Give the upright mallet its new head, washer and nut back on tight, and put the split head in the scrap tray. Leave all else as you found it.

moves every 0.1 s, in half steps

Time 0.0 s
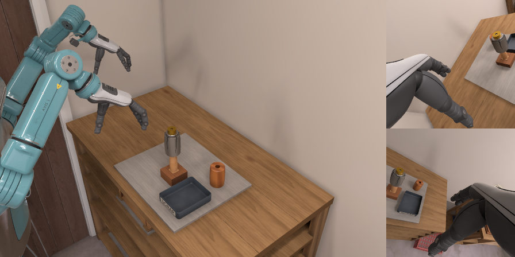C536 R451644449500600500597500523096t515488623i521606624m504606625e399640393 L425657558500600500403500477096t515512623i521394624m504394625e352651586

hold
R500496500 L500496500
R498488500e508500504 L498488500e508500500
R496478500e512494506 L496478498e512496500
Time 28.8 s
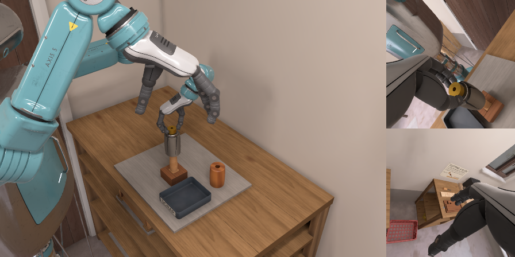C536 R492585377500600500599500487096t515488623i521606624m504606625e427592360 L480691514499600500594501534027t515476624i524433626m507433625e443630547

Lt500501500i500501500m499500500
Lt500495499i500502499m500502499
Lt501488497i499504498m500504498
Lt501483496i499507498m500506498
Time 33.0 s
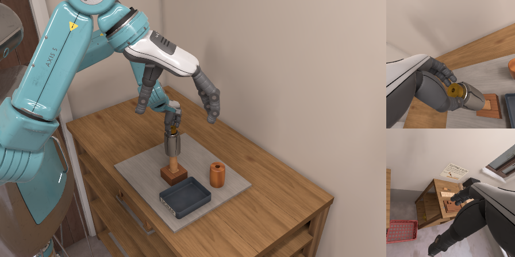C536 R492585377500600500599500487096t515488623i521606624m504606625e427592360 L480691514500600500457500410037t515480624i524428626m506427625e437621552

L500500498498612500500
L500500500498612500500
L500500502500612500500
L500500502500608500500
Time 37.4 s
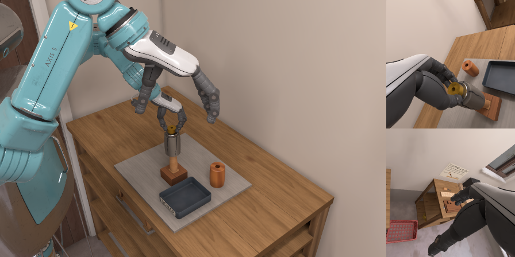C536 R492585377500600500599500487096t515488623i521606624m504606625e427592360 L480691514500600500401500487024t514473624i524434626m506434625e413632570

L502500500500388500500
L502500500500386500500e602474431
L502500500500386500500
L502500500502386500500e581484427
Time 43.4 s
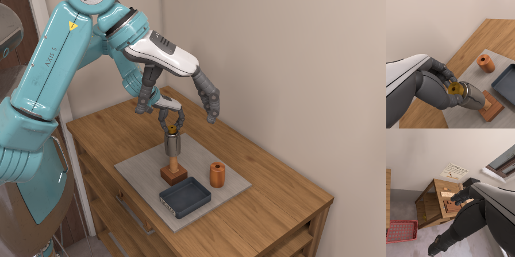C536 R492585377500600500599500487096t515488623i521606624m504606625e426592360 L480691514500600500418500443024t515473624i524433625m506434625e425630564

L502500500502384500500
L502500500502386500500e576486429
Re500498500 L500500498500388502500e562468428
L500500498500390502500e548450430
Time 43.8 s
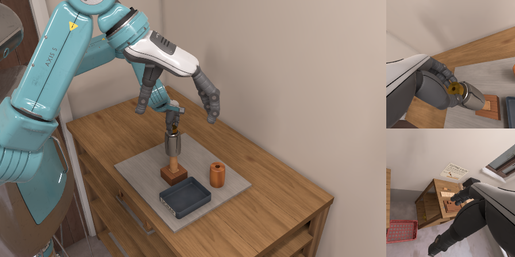C536 R492585377500600500599500487096t515488623i521606624m504606625e426592360 L480691514500600500486500401024t516473624i524433625m506434625e441626549

L500500500502422500500e530462451
L500498500502460500500e513476474
L500496500500486500500
L500494500
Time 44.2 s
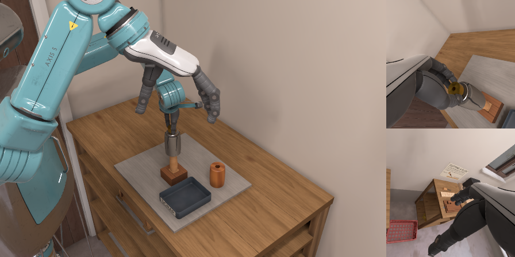C536 R492585377500600500599500487096t515488623i521606624m504606625e426592360 L480690514500600501524501403024t516473624i524433625m506434625e445620542

L500488500t500484496
L500482500
L500480500
L500482500
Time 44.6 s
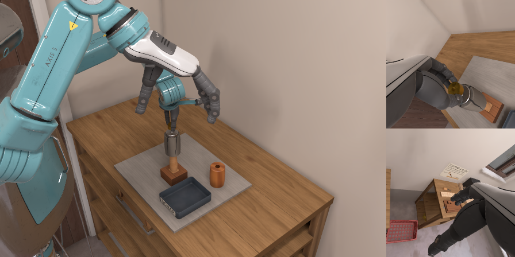C536 R492585377500600500599500487096t515488623i521606624m504606625e426592360 L480688514500600501524500403024t515473624i524433625m506434625e444618543

L500488500
hold
hold
hold
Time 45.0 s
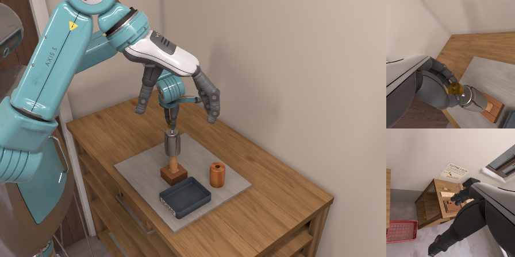C536 R492585377500600500599500487096t515488623i521606624m504606625e426592360 L480686514500600500523500403024t515473624i524433625m506434625e444618543

L490492504500502500500
L476484511498506500500
L455486522498510500500
L439498530500514502500
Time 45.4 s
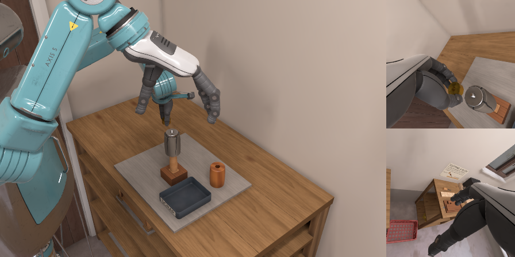C536 R492585377500600500599500487096t515488623i521606624m504606625e426592360 L474684517500600500518500402024t515473624i524433625m506434625e440617548

L435534532500520502500
L441570528500526500500
L455596520500528500500e481540527
L467604515500530500500e494538514
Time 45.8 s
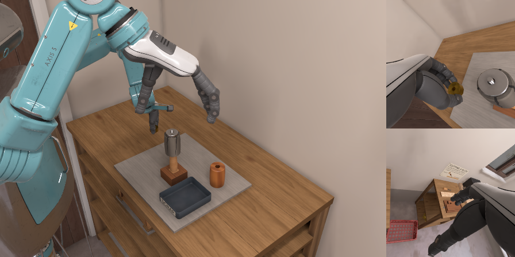C536 R492585377500600500599500487096t515488623i521606624m504606625e426592360 L463696522500600500502500400024t515473624i524433625m506434625e434623556

L478608509500530502500e500550506
L484608507500530500500e498566508
L490610506500530500500e494580508
L492610504498528500500e490582504
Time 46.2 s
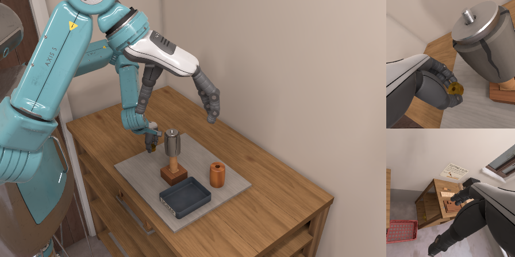C536 R492585377500600500599500487096t515488623i521606624m504606625e426592360 L459723524499600500477500403024t515473624i524433625m506434625e433637558

L496604502498524500500e488580500
L498596502500520498500e486574498
L500578500500514498500e488560496
L500560500
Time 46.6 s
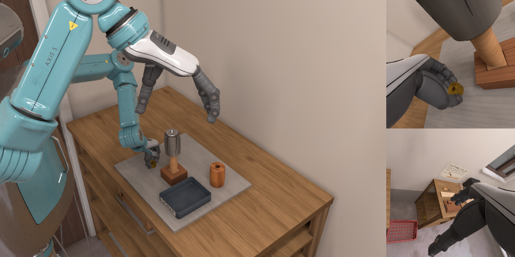C536 R492585377500600500599500487096t515488623i521606624m504606625e426592360 L459742524499600500465500406024t515473625i524433625m506434625e431652557

L500540500500502498500
L500524500
L500512500
hold
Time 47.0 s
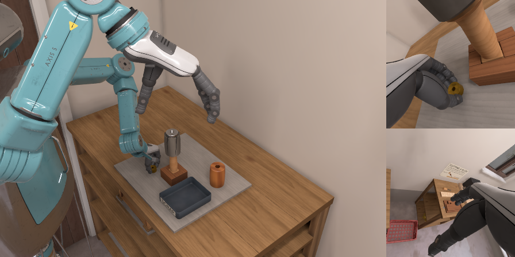C536 R492585377500600500599500487096t515488623i521606624m504606625e426592360 L459747524500600500465500406024t515473624i524433625m506434625e431656555

Lt500484495m501507498
hold
hold
hold
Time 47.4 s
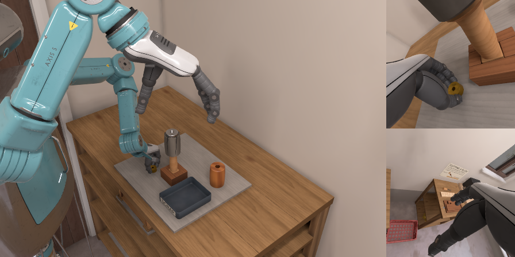C536 R492585377500600500599500487096t515488623i521606624m504606625e426592360 L459746524500600500465500406025t514473624i524433625m507434626e431656555

L500498498
hold
hold
L500498500
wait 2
Lt501492498i499504499m500504499
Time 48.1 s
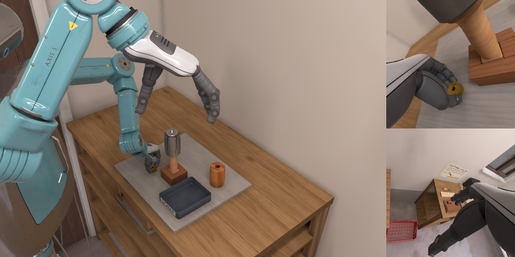C536 R492585377500600500599500487096t515488623i521606624m504606625e426592360 L459746524500600500465500406025t514473624i524433625m507433626e431656555

Lt501500500i500501500m500501500
Lt500501500i500499500m500499500
Lt500501500i500498500m500498500
Lt499501500i500497500m500497500
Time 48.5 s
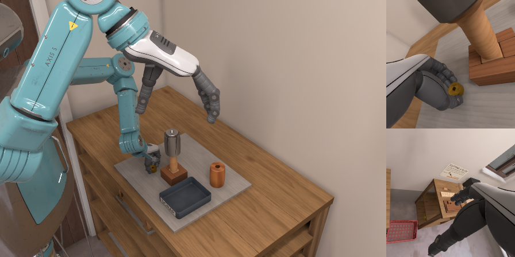C536 R492585377500600500599500487096t515488623i521606624m504606625e426592360 L459746524500600500465500406029t515475624i524431625m507432626e431656555

Lt500502500i500497500m500497500
Lt500507500i500493500m500492499
Li500495500m500494499
hold
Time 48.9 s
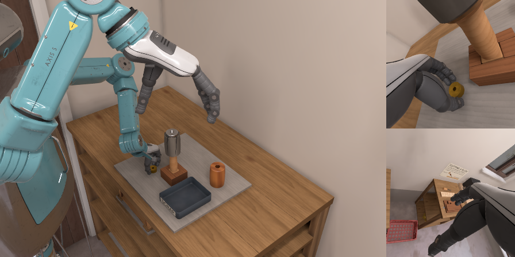C536 R492585377500600500599500487096t515488623i521606624m504606625e426592360 L459746524500600500465500406039t515480624i524426625m507426625e431656555

Lm499499500
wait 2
L500494500
L500480500
L502458500t501505500i500495500m500495500
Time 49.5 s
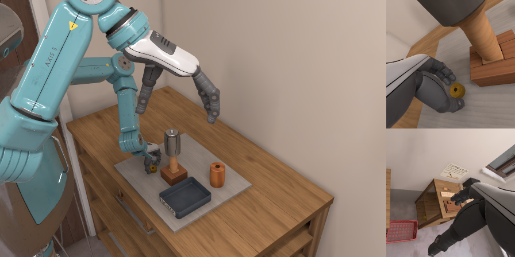C536 R492585377500600500599500487096t515488623i521606624m504606625e426592360 L459744524500600500465500406042t515482624i524425625m506424625e431655556

L500436500t501511500i500489500m500489500
L502416500t500516500i500484500m500484500e485460524
L504402498t500513500i500487500e485452524
L510394496e487452520
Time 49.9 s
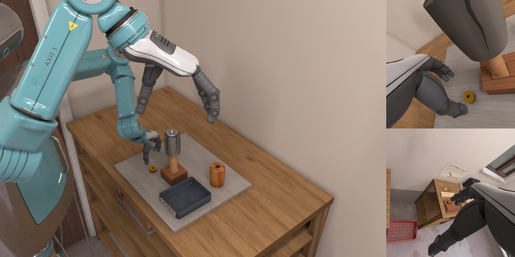C536 R492585377500600500599500487096t515488623i521606624m504606625e426592360 L459727524500600500465500407071t515496625i524410626m506410626e428647561

L514392492
L518392491
L526394489
L537400483
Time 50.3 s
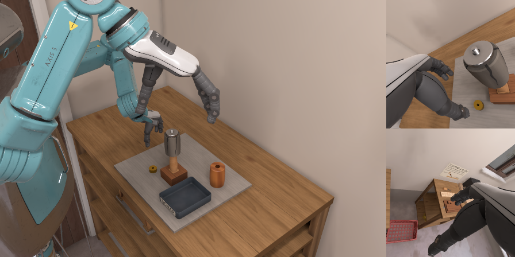C536 R492585377500600500599500487096t515488623i521606624m504606625e426592360 L463704522500600500465500407076t515499624i524408626m506408625e426638563

L547406478e527460481
L555422472e537456471
L561444468e543452463
L557470472e539462463
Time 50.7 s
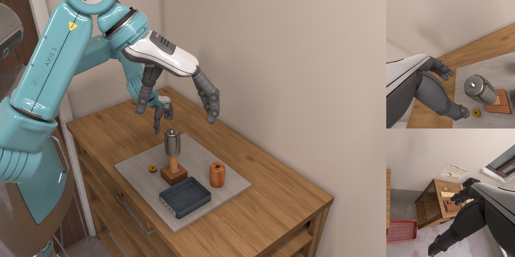C536 R492585377500600500599500487096t515488623i521606624m504606625e426592360 L474688517500600500465500407076t515499624i524408626m506408625e434630557

L545492480e527474471
L524504489
L508506496
L502502500
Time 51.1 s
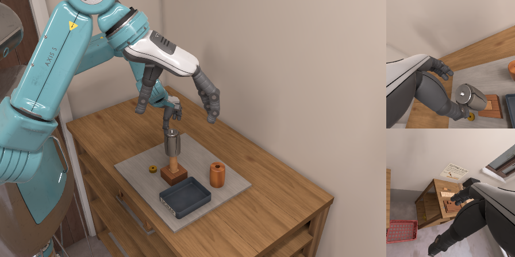C536 R492585377500600500599500487096t515488623i521606624m504606625e426592360 L480687514500600500465500406076t515499624i524408626m506408625e438626553

hold
hold
L500512500t500499500
L500526502t500494500i500502500m500503499
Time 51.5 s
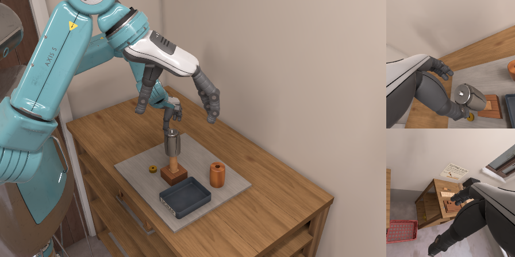C536 R492585377500600500599500487096t515488623i521606624m504606625e426592359 L480689514500600500464500407076t515499624i524408626m506408625e438627553

L500542502t500498500i500501500m500502500
L500552500t500496500i500502500m500502500
L498552500t500489500i499506500m500506500
L498544500t500498500i499500500m500501500
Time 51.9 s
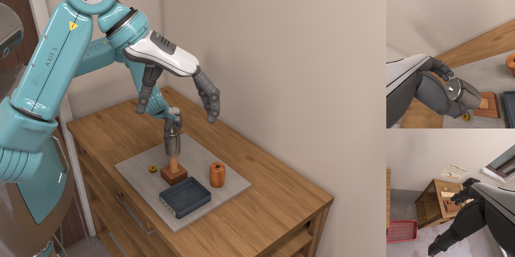C536 R492585377500600500599500487096t515488623i521606624m504606625e426592360 L480699514500600500465500407064t515491625i524412626m506413625e439631552

L500532500t500502500i500501500
L500522500
L500512500
hold
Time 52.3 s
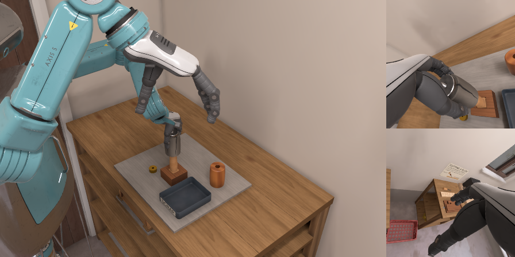C536 R492585377500600500599500487096t515488623i521606624m504606625e426592360 L480703514500600500465500406069t515495625i524411626m506411625e439634552

hold
Lt500498500i500502500m500503500
Lt500496500i500504500m500505500
Li500504500
Lt500496500i500504500m500505500
Lt500496500i500504500m500505500
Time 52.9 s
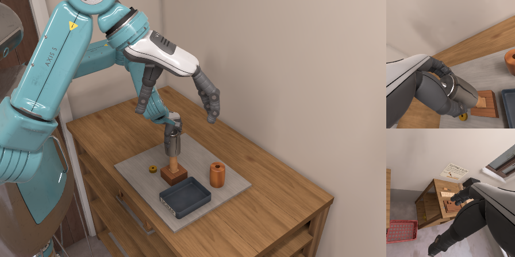C536 R492585377500600500599500487096t515488623i521606624m504606625e426592360 L480703514500600500465500407060t515491625i524416626m506417625e439634552

Lt500496500i500504500m500505500
Lt500496500i500505500m500505500
Lt500496500i500505500m500505500
Lt500501500i500505500m501500500
Li500505500m500499500
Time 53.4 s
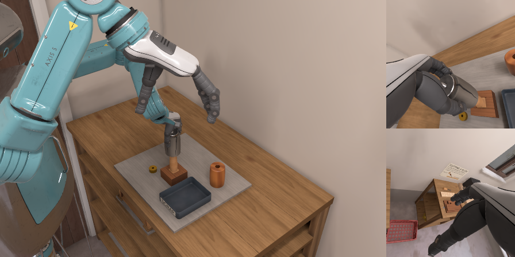C536 R492585377500600500599500487096t515488623i521606624m504606625e426592360 L480703514500600500465500406053t515490625i524422626m506421625e439634552

Lt500496500i500502500m500502500
Lt501486499i499504499m500507499
Lt501478498i499507499m500510498
Lt501479497i499509499
Lt501479496i499511498m500511497
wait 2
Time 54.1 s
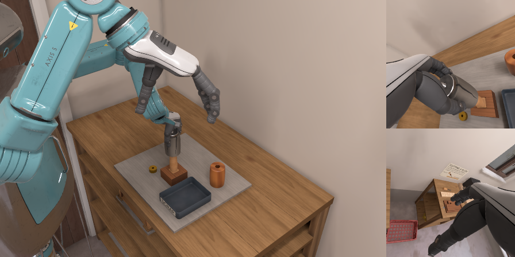C536 R492585377500600500599500487096t515488623i521606624m504606625e426592360 L480703514500600500465500406050t515487624i524423625m507423625e439634552

L500484500t501479497
L500466500e496482504
L500444500e494468506
L500428500
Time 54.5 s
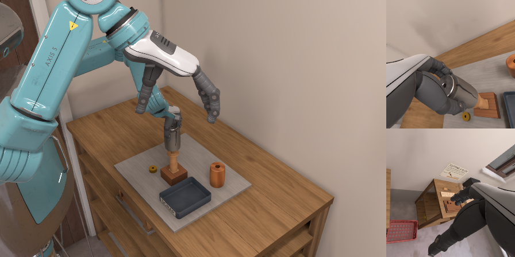C536 R492585377500600500599500487096t515488623i521606624m504606625e426592360 L480697514500600500464500407050t515487624i524423625m507423625e439630552

L500414500e488458508
L500410498e488436502
L505414484500500500500e499426482
L511430464e511434466
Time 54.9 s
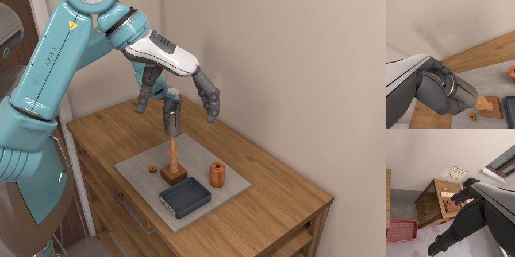C536 R492585377500600500599500487096t515488623i521606624m504606625e426592360 L481677512500600500464500407050t515487624i524423625m507423625e437618552

L522476441e534460443
L531524423e552492428
L531560419e559520422
L527576427e553534426
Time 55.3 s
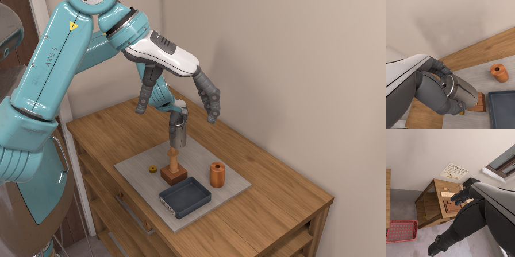C536 R492585377500600500599500487096t515488623i521606624m504606625e426592360 L487683496500600500465500407050t515487624i524423625m507423625e446615538

L520588441e542542437
L518594451e536548443
L513600460e528552449
L511600470e521566459
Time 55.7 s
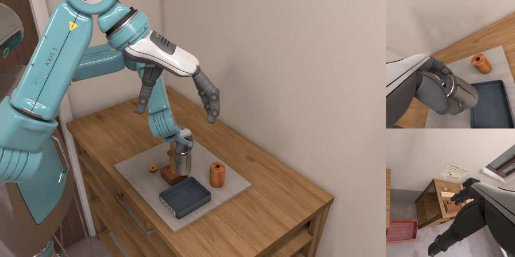C536 R492585377500600500599500487096t515488623i521606624m504606625e426592360 L490704486500600500465500406050t515487624i524423625m507423625e454625524

L507592482
L502580488
L502558496
L500538498
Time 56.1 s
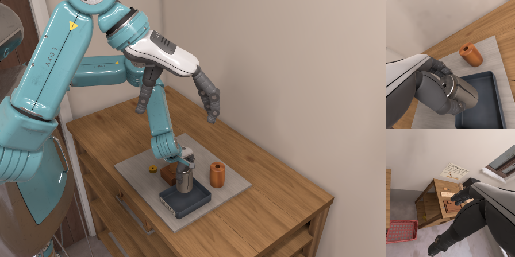C536 R492585377500600500599500487096t515488623i521606624m504606625e426592360 L491719484500600500465500406050t515488624i524423625m507423625e457637519

L500518500
L500506500
hold
hold
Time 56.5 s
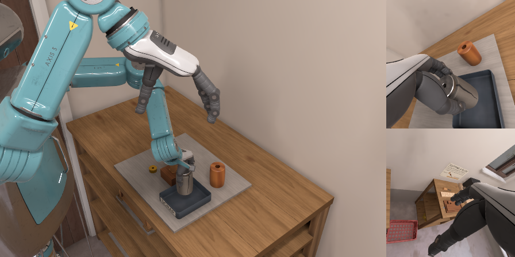C536 R492585377500600500599500487096t515488623i521606624m504606625e426592360 L491721484500600500464500407050t515488624i524423625m507423625e457639519

L500512500
L500528500
L498542500
L500546500e501524484
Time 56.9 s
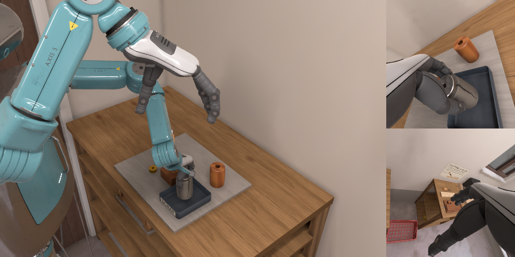C536 R492585377500600500599500487096t515488623i521606624m504606625e426592360 L491728484500600500464500407050t515488624i524423625m507423625e457642518

L500540500
L500526498
L498512500
hold
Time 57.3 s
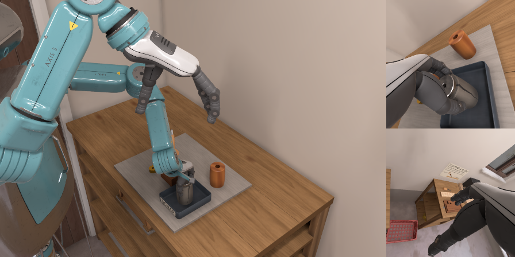C536 R492585377500600500599500487096t515488623i521606624m504606625e426592359 L491733484500600500464500407050t515488624i524423625m507423625e456646515

hold
L500498500t503478497
L500500500t502484498i499507499m499508498
Lt500495500i500502500m500503500
Lt499501500i500499500m500499500
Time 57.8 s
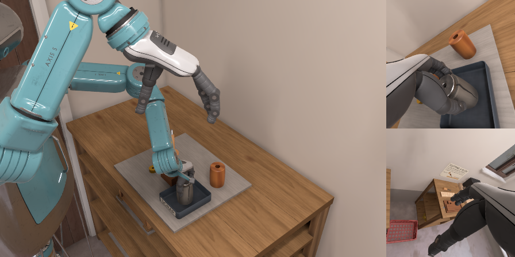C536 R492585377500600500599500487096t515488623i521606624m504606625e426592359 L491733484500600500464500407050t516488624i524423625m506423625e456646516

Lt499501500i500499500
Lt499502500i500498500m500498500
Lt500502500i500498500m500498500
Lt500505500i500494500m500493500
Lt500507500i500490500m500490500
Lt500505500
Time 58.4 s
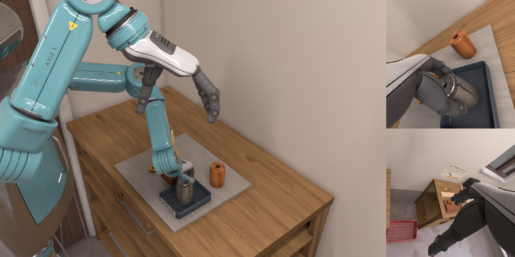C536 R492585377500600500599500487096t515488623i521606624m504606625e426592359 L491733484500600500464500407063t515494625i524416625m506415625e456646516

hold
L500498500
L500484500
L502468500t500502500i500497500m500497500
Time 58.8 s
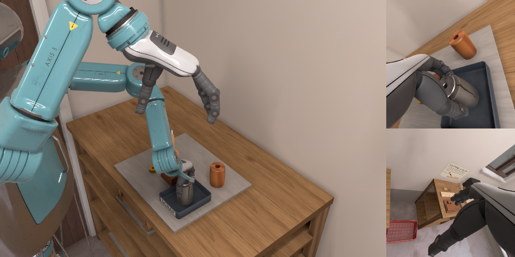C536 R492585377500600500599500487096t515488623i521606624m504606625e426592359 L491732484500600500464500407071t515496625i524411625m506411625e456645516

L502444500
L510430506500502500500t500502500
L539440529500508500500e497458526
L570462550500514500500e495466526
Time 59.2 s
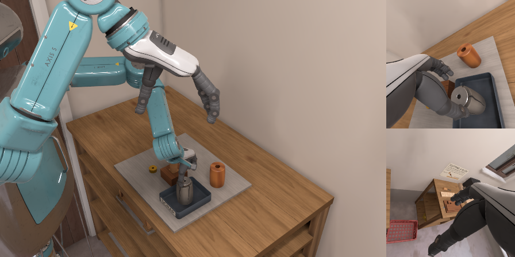C536 R492585377500600500599500487096t515488623i521606624m504606625e426592359 L495719487500600500462500407075t515498624i524408625m507408625e456637520

L588482565500518500500
L590494567500518500500
L582502561500516500500
L572506552500514500500
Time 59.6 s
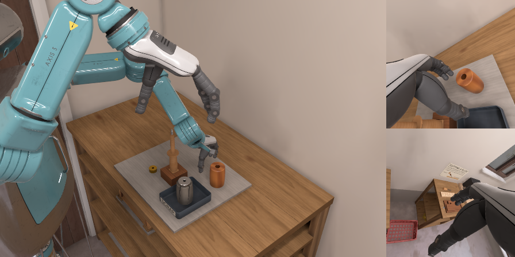C536 R492585377500600500599500487096t515488623i521606624m504606625e426592360 L513717500499600500451499413076t515499624i524408625m507408625e455636525

L555510538500510498500
L535512525500506498500
L516510511
L504504502
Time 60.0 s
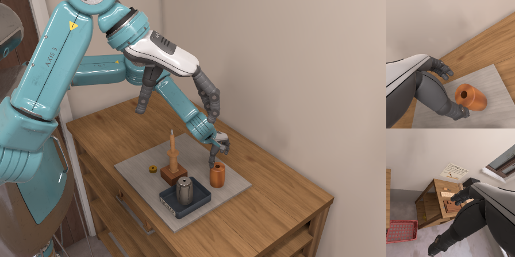C536 R492585377500600500599500487096t515488623i521606624m504606625e426592360 L521719506500600500447499415076t515499624i524408625m507408625e455639525

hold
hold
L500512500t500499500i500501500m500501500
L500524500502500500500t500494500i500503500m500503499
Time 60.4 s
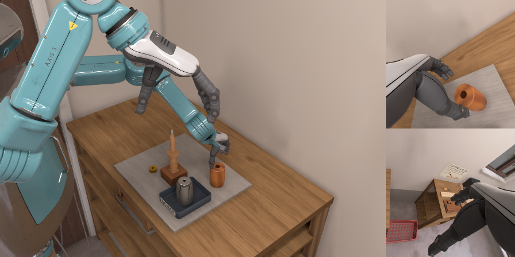C536 R492585377500600500599500487096t515488623i521606624m504606625e426592360 L521720506500600500447500415076t515498624i524408625m507408625e455639524

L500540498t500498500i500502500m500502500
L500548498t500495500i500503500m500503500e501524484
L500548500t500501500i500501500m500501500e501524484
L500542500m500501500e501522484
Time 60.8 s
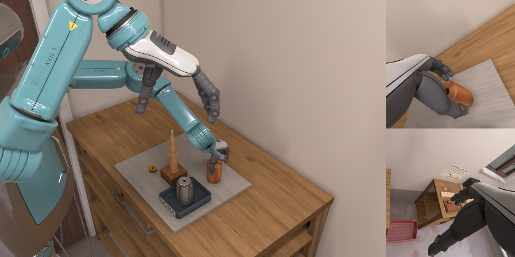C536 R492585377500600500599500487096t515488623i521606624m504606625e426592360 L521729506500600500447500415069t515494625i524411625m506410625e455645521

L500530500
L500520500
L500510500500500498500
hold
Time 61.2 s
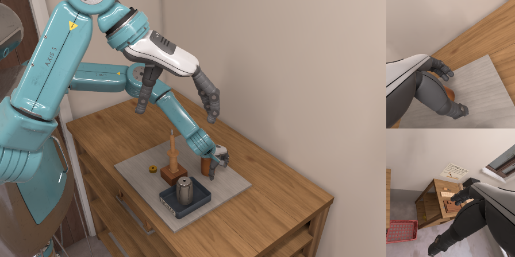C536 R492585377500600500599500487096t515488623i521606624m504606625e426592360 L521734506500600500447501415070t515496625i524411625m506411625e455648519

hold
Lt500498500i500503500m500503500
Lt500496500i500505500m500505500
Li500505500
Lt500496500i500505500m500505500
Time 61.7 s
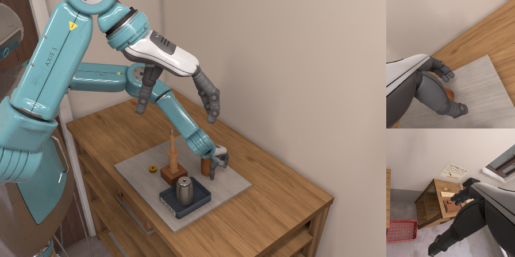C536 R492585377500600500599500487096t515488623i521606624m504606625e426592360 L521734506501600500447501415063t515493625i524415625m506415625e455648519

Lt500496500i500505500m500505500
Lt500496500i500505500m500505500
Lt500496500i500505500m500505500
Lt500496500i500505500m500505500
